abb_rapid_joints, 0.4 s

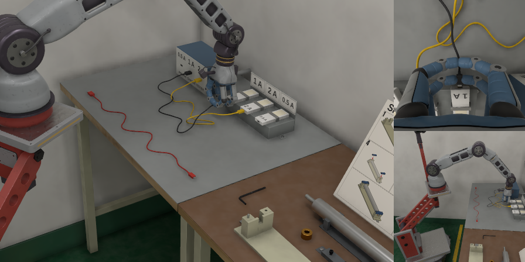R joints 26 64 75 0 46 -88, 794 -290 43, -9 4 -100, 47 88 -1, 0, tips 19 -6 132, 18 5 131, -18 11 130, -18 -12 130. Torso joints 527. Base. Camera -879 -1163 1096, 74 42 -52, 51 -86 2
MoveAbsJ [26.4,64.4,75.2,-0.3,45.9,-88.3], vmax, fine, tool0;
g_MoveTo 0.0;
Set_thumb [18.6,-6.2,131.6];
Set_index [18.4,5.1,130.6];
Set_middle [-18.4,11.4,129.9];
Set_ring [-18.4,-11.7,130.0];
Set_torso [526.6];
Set_base [0.0,0.0,0.0];

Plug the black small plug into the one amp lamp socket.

MoveAbsJ [26.4,65.5,72.6,-0.2,47.4,-88.3], vmax, fine, tool0;
Set_thumb [18.4,12.9,114.7];
Set_index [18.4,-21.9,106.5];
Set_middle [-18.4,-15.4,109.6];
Set_ring [-18.4,16.1,108.8];
